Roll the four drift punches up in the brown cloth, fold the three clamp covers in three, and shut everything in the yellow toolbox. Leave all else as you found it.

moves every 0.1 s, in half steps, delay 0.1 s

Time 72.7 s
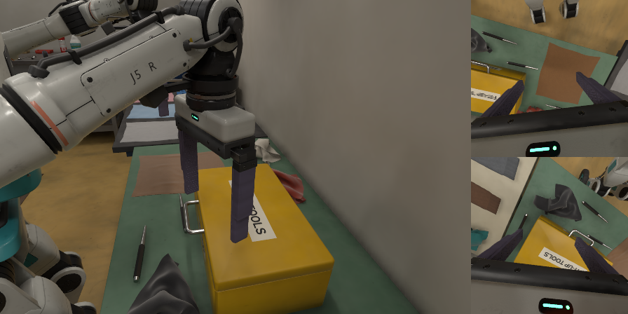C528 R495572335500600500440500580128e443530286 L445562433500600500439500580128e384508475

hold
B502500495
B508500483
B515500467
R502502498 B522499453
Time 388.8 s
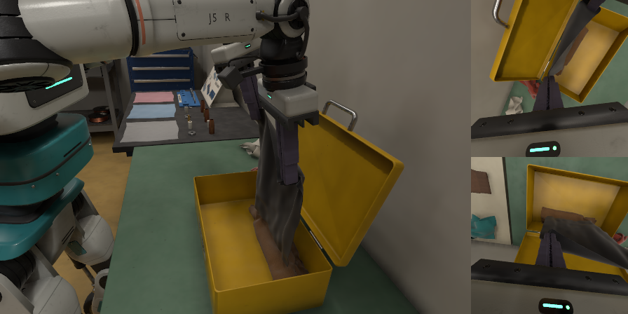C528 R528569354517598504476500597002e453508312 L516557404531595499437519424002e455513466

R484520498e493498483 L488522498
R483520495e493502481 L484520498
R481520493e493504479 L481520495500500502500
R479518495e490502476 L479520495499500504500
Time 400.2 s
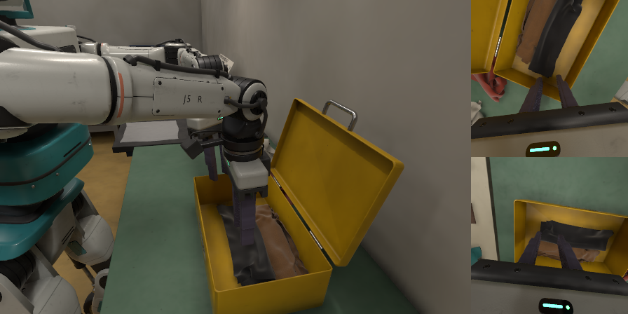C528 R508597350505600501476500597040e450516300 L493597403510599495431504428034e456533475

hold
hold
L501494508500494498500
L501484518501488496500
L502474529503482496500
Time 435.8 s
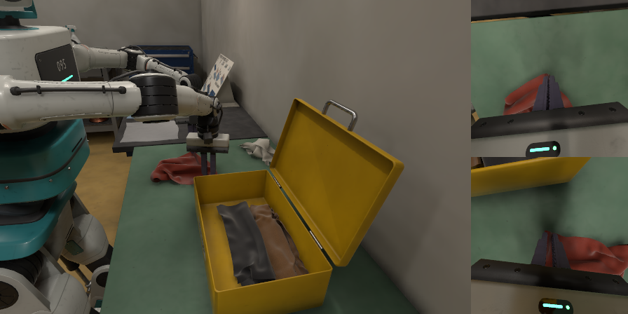C528 R481630442500600500400500504004e464538373 L461625491500600500595500532002e398544529

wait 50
R500500500
hold
hold
hold
R500502500500500500506
hold
hold
hold
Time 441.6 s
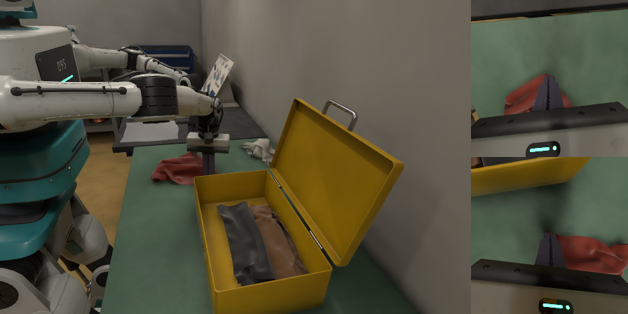C528 R481630442500600500400500504003e464538373 L461625491500600500595500532002e398544529

hold
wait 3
R500500500500500500495
hold
hold
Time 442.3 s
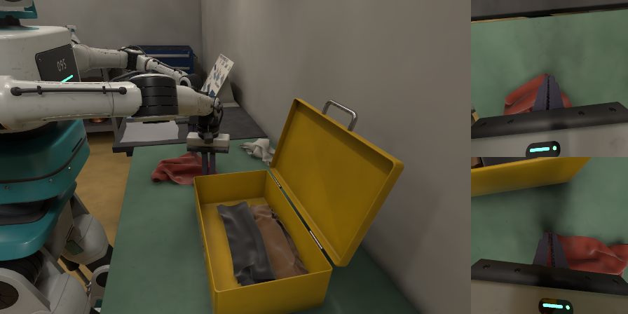C528 R481630442500600500400500504008e464538373 L461625491500600500595500532002e398544529

hold
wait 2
R500500498 L500500500500502500500
R501498496500498500500 L502498500
R499490496500494500500 L502494502500502500500
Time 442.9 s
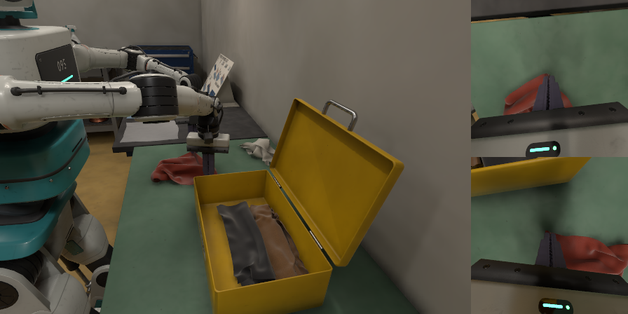C528 R481630442500600500400499504003e464538373 L461625491500600500595500531002e398544529

R497480495500492500500 L504488503500502500500
R495470493500492500500 L504482503500504500500
R495462491500490500500 L504474503
R496454489500488500500 L502468500500504500500
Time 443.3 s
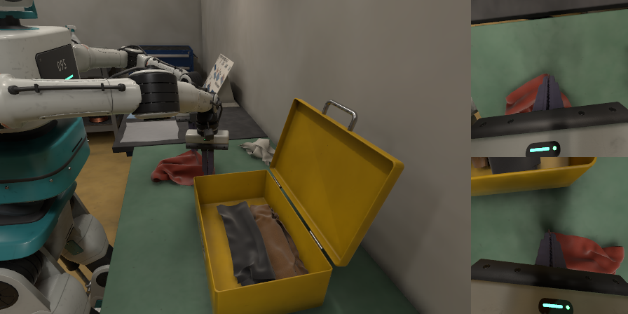C528 R481625441500600500400500498003e465535371 L462622492500600500596500529002e398543529

R494450487500488500500 L500464498
R494442485500488498500e506454477 L501454496500502498500
R495432483499486496500 L504440490501504496500
R493424479499486494500 L502428486503504494500
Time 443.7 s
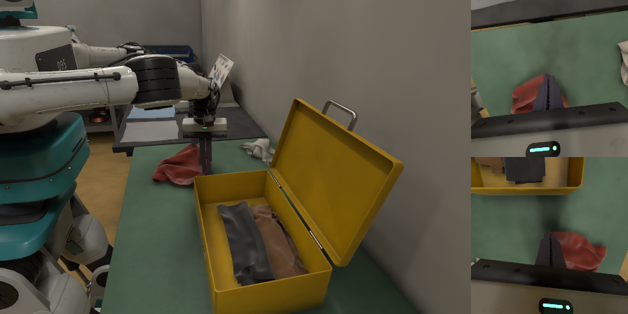C528 R480614438501600501401501489003e467527366 L462614491501600500596499527002e397541529

R493420477501486494500 L505422483503502494500
R498418475501488494500 L505418479501502492500
R500418476501490492500e495444467 L506416477501502492500e509466497
R502420476501494492500 L505418479503502492500
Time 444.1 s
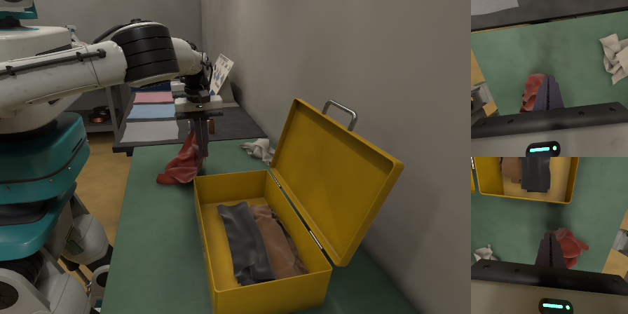C528 R479596433506600502402507479003e468516358 L463596488507600502597493525002e398536530

R504422476501496494500 L506422477503502492500
R506426473501498494500 L508428475501500494500
R507426471501500492500 L508428475501500494500
R507426471501500492500e487458468 L508428473501500492500
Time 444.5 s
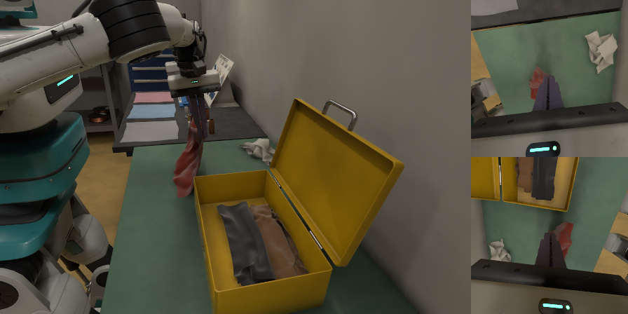C528 R479578428512599504404513476003e466506350 L465579482512599503596487524002e401529528

R509428469499500494500e485460469 L509428469501500492500
R509428467501500494500e485466467 L511428467501500492500
R509432465501500492500e483468463 L513430468503500492500e523454479
R509440467501500492500 L511438469503500494500e515448480
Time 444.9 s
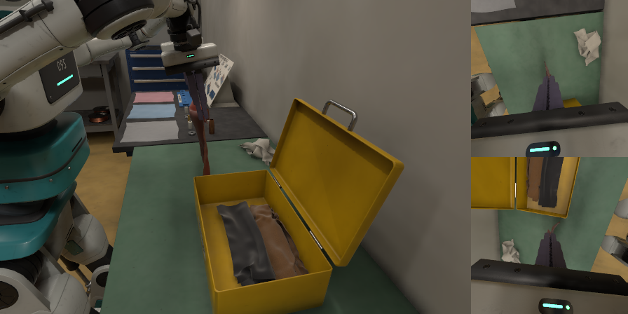C528 R481562421518598505405519476003e463497342 L467562476518598504595481524002e406522525

R506450473501500494500 L508450475501500494500e511458481
R505464481501500496500 L507464481e506472489
R504474486 L504474486501500496500e504478490
L503486492e501486494
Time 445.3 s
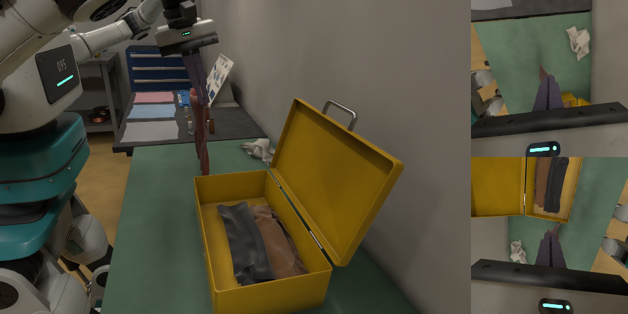C528 R483551415523597506406524476003e460492336 L469551470522597506594477524002e409513520

R500496498
hold
R500500502500500498500
R500500500
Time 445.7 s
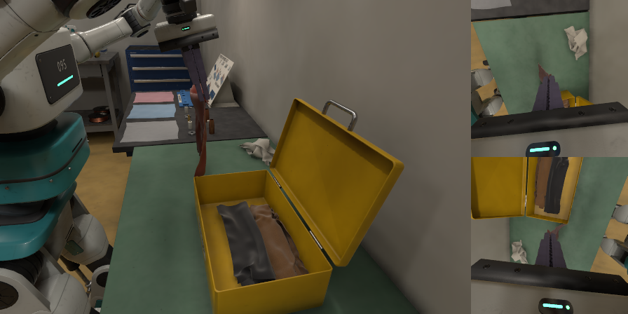C528 R483549414523597506406524476003e460492335 L469549469523597506594476524002e410511520

hold
hold
hold
hold
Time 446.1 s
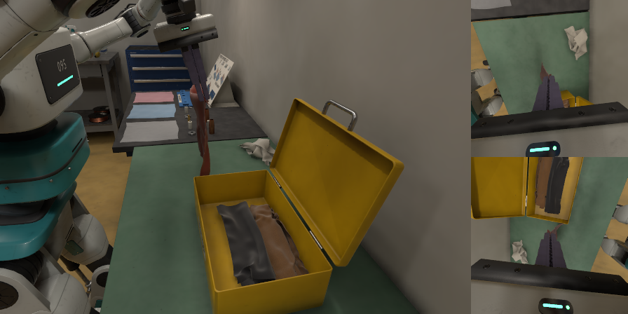C528 R483549414524597506406524476003e459492335 L469549469523597506594476524002e409511520

hold
hold
hold
hold
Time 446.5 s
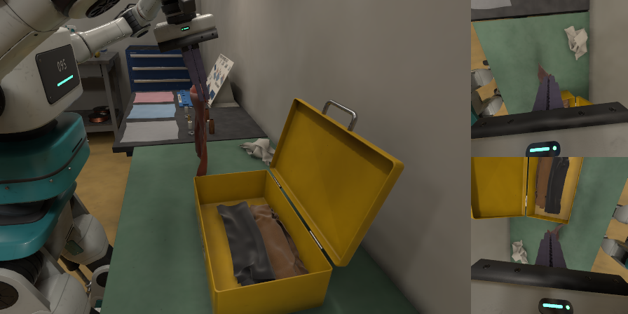C528 R483549414524597506406524476003e460492335 L469549469523597506594476524002e409511520

hold
hold
hold
hold
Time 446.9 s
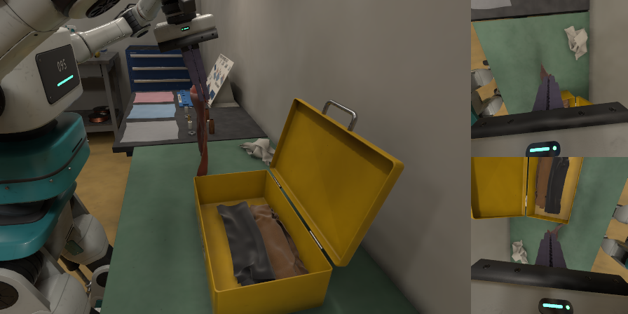C528 R483549414524597506406524476003e460492335 L469549469523597506594476524002e409511520

hold
hold
hold
hold
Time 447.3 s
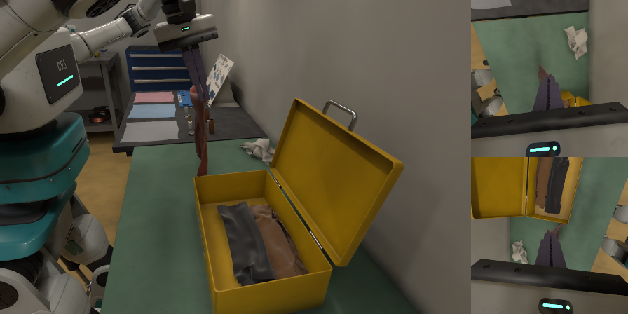C528 R483549414524597506406524476003e460492335 L469549469523597506594476524002e409511520

hold
hold
hold
hold
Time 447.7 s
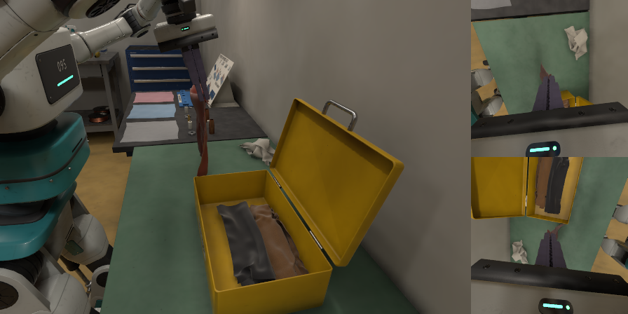C528 R483549414524597506406524476003e460492335 L469549469523597506594476524002e409511520

hold
hold
hold
hold
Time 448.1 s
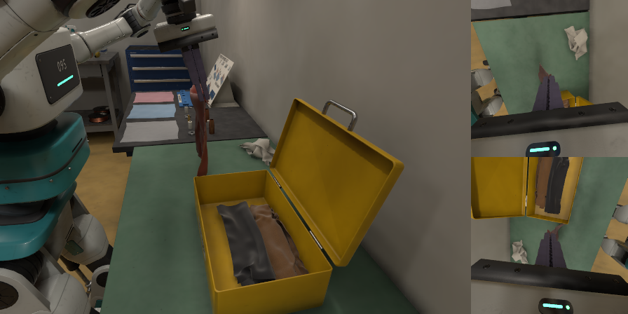C528 R483549414524597506406524476003e460492335 L469549469523597506594476524002e409511520

R502494500 L500492500
R502484500 L502484500500500498500e494482497
R500476498500500498500 L502476498e490472496
R501470496501500496500 L503470496501500496500e495476493
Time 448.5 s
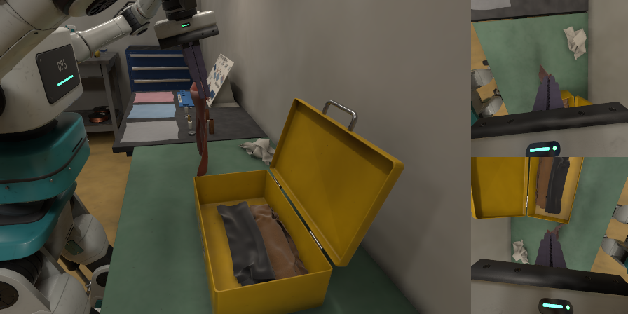C528 R483546414524597506406525476003e459491335 L469547469524597506594475524002e409509519

R503466492501500496500 L503466492501500496500e500478490
R505464491 L504464490501500496500e500474488
R506474485500500498500 L504474484e500472486
R505486479 L505486479e504476484
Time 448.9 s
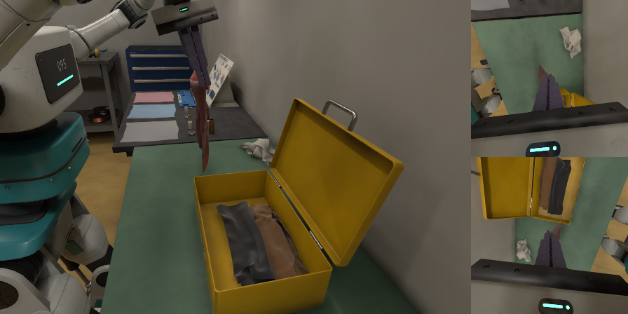C528 R484539412526596507407527476003e457488334 L470539467526596507593473524002e408503517

R509494467 L509494467e516482478
R511498453 L513498455
R515500440 L515498440
R517500430 L517498428
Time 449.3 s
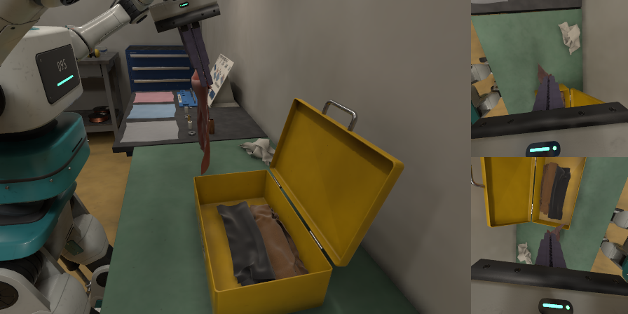C528 R486538403527596507407528476003e457489327 L472538459526596507593473524002e412499512

R520500422 L520500422
R521498418e484514433 L521500418e539478441
R521500416e480514434 L521500416e536478437
R519500418 L521498418
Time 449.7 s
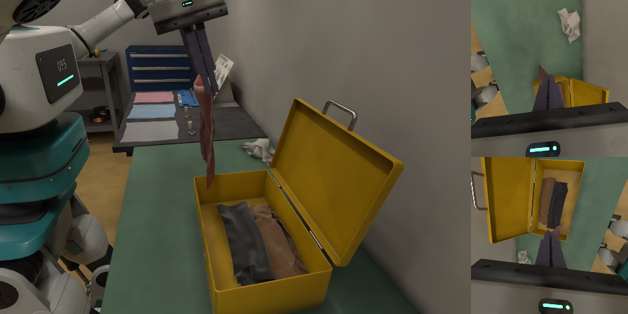C528 R491538386526596507407527476003e455493313 L477538441526596507593473524002e421495500

R520500424 L520500424
R519500428 L517502428
R517504432 L517504430
R515508431e478520456 L517506432
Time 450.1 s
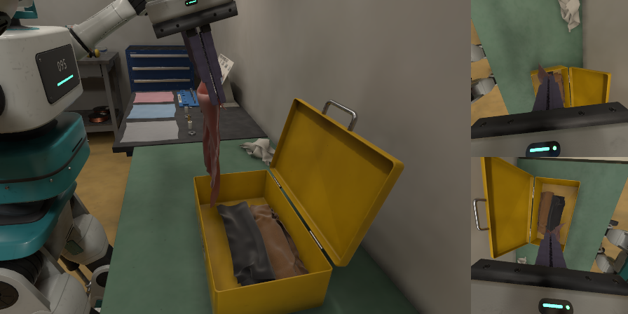C528 R495538369526596507407527476003e451498300 L481538424526596507593473524002e429492486

R515514429e475520456 L515512431
R515518429498502502500 L515520431498500500500
R512524435 L512524433498502502500e515504440
R511528443499500504500 L511528441e515506446
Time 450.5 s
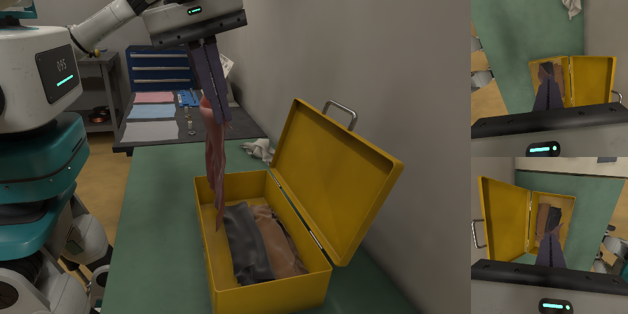C528 R498541353526596506406526477003e446503290 L484541409525596506594474524002e434493472

R507528455 L507528455500500502500e512512459
R505530468498500502500 L503530470e512514474
R501534482497500504500 L500534484497500504500e510514489
R497534491499500504500 L499536492497500506500
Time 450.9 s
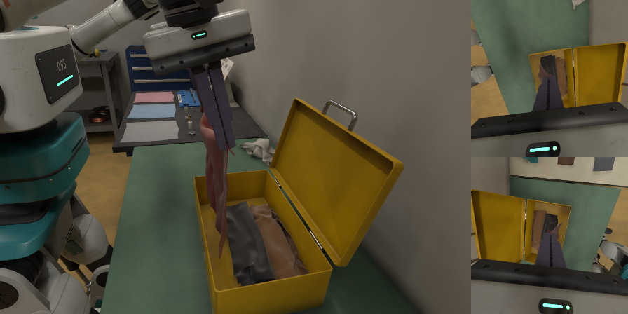C528 R499548344523597506406524476003e442509284 L485548400524597506594476524002e436495462

R497540495499500506500 L497540493497500506500
R497544495499500508500 L495544495499500506500
R496546497499500506500 L496546497499500506500
R496546497497500506500 L496544497497500506500
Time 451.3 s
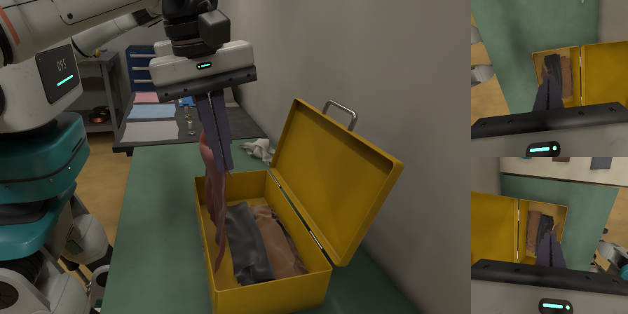C528 R499557343519598505405519476003e442512282 L485557398519598505595481524002e439499462

R496540497497500506500 L496540497497500506500
R496532499499500506500 L498534500499500506500
R498526500 L498526500499500506500
R498518500500500502500 L498518498
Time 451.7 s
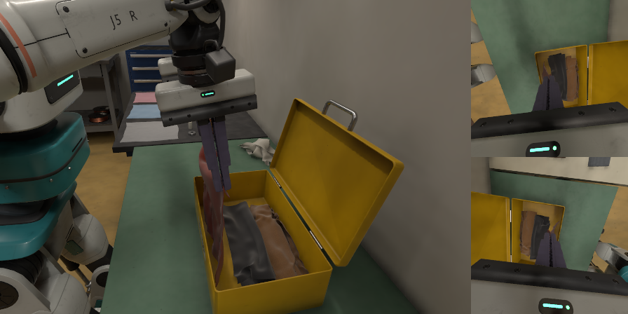C528 R498566342514599504404515476003e443515282 L484566398514599504596485524002e441505463

R498510500500500502500 L498510500
hold
hold
hold
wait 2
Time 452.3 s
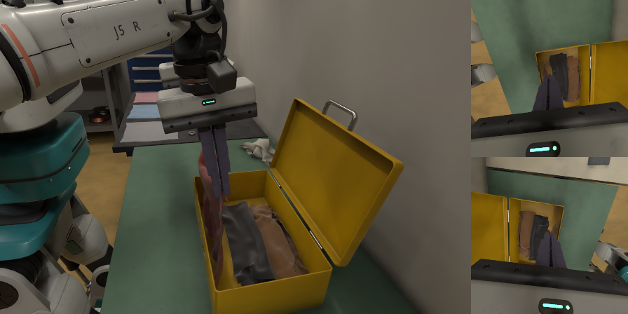C528 R498568342514599504404514476003e443516282 L484568398514599503596486525002e441506463

hold
hold
R504502501 L504502501
R508504501 L508502501
R512506502 L512504504
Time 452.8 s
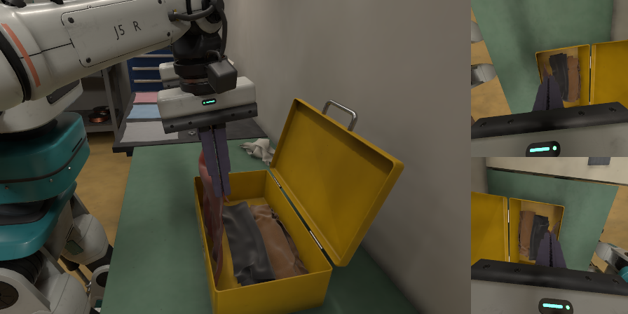C528 R498568342514599504404514476003e444516282 L484568398514599503596486524002e441506463

R514506502 L513508506
R518506503 L517510507e503504496
R522508503 L521508507e503504494
R523510506 L523508506e501502494
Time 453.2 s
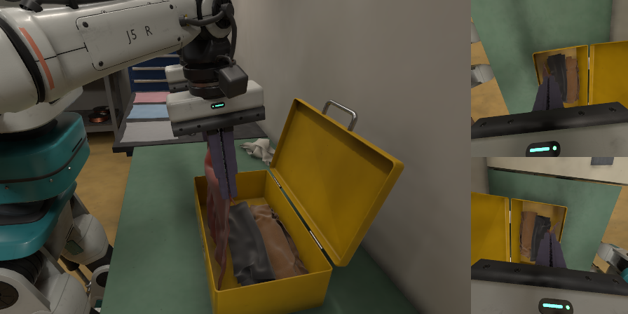C528 R501569343513599504404514476003e445516284 L487569399513599503596486524002e442507463

R523510506e510494512 L523510508
R521510505 L523510508
R521510505 L521510505
R522512503 L521512505
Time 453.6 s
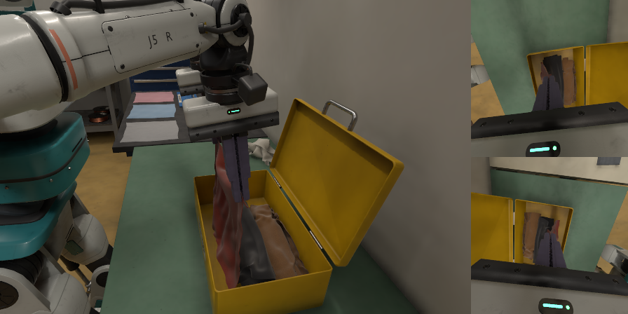C528 R506571344513599504404514476003e448515286 L492571401513599503596486524002e442509461

R521512505500500498500 L521514505500502498500
R521514505 L519514505
R519516505501500496500 L519514505500500498500
R519516505 L519516505
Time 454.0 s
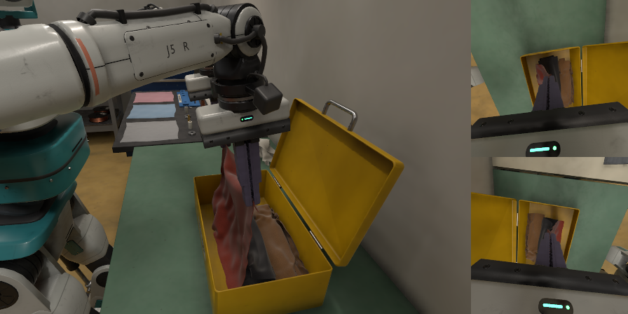C528 R511574345514599504404514476003e450516289 L497574402514599503596486524002e443511460

R519516505 L520516503501500496500
R519516505500500498500 L519516505
R517516505 L517516505
R516514502500500498500 L516514502500500498500
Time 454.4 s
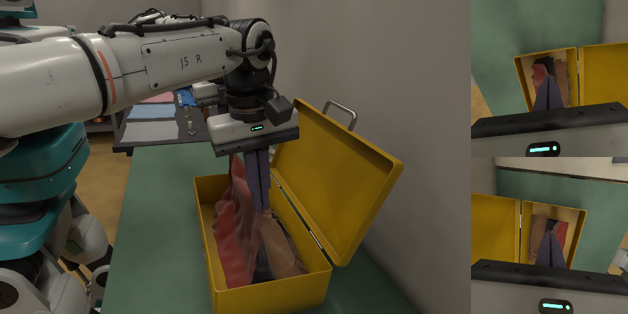C528 R516578346516599504404516476003e452517290 L501578403516599504596484524002e444513459

R512512502 L514514502
R510508504 L510510502
R508506503500500498500 L506506501
hold
